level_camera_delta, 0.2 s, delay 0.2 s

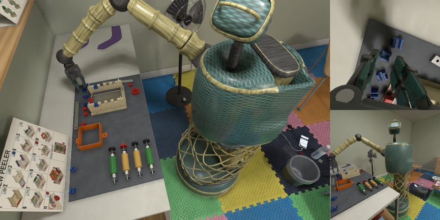R -613 930 912, 1 100 -1, 95 -1 30, 35. Base. Camera 1012, -3 81 59, 100 4 0

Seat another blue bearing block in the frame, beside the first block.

R499522501501509501500 B500500500
